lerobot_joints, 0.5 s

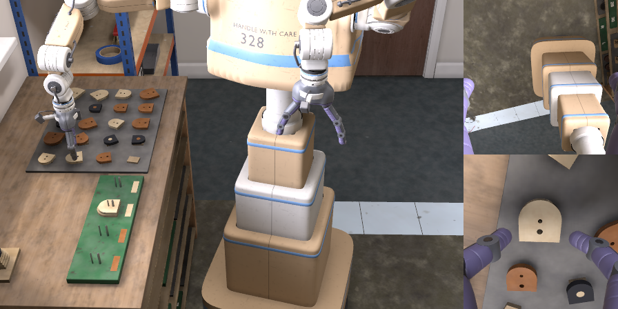R joints 96 77 -125 85 -61 3 -110, 294 -572 855, 0 0 -100, -88 -48 0, 55, tips 0 -36 146, 0 35 146. L joints 131 11 -119 89 -71 40 -106, 412 161 1123, 0 0 -100, 0 -100 0, 126, tips 0 75 146, 0 -74 147. Torso joints 551. Base. Camera 1635 372 2022, -75 -25 -61, -29 96 -3
{"right_j1.pos": 96.3, "right_j2.pos": 76.6, "right_j3.pos": -124.8, "right_j4.pos": 85.2, "right_j5.pos": -60.9, "right_j6.pos": 3.4, "right_j7.pos": -109.7, "right_grip.pos": 44, "right_thumb_x.pos": 0.0, "right_thumb_y.pos": -36.2, "right_thumb_z.pos": 145.8, "right_index_x.pos": 0.0, "right_index_y.pos": 35.4, "right_index_z.pos": 146.5, "left_j1.pos": 131.4, "left_j2.pos": 11.4, "left_j3.pos": -119.3, "left_j4.pos": 88.8, "left_j5.pos": -71.1, "left_j6.pos": 40.1, "left_j7.pos": -106.3, "left_grip.pos": 100, "left_thumb_x.pos": 0.0, "left_thumb_y.pos": 74.6, "left_thumb_z.pos": 146.0, "left_index_x.pos": 0.0, "left_index_y.pos": -74.0, "left_index_z.pos": 146.6, "t1.pos": 551.2, "forward.pos": 0.0, "left.pos": 0.0, "turn_left.pos": 0.0}

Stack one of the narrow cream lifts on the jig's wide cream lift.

{"right_j1.pos": 96.3, "right_j2.pos": 76.2, "right_j3.pos": -124.7, "right_j4.pos": 85.1, "right_j5.pos": -60.9, "right_j6.pos": 3.5, "right_j7.pos": -109.4, "right_grip.pos": 44, "right_thumb_x.pos": 0.0, "right_thumb_y.pos": -36.5, "right_thumb_z.pos": 145.8, "right_index_x.pos": 0.0, "right_index_y.pos": 35.6, "right_index_z.pos": 146.5, "left_j1.pos": 131.4, "left_j2.pos": 11.4, "left_j3.pos": -119.3, "left_j4.pos": 88.8, "left_j5.pos": -71.1, "left_j6.pos": 40.2, "left_j7.pos": -106.3, "left_grip.pos": 100, "left_thumb_x.pos": 0.0, "left_thumb_y.pos": 74.6, "left_thumb_z.pos": 146.0, "left_index_x.pos": 0.0, "left_index_y.pos": -74.0, "left_index_z.pos": 146.6, "t1.pos": 551.2, "forward.pos": 0.0, "left.pos": 0.0, "turn_left.pos": 0.0}
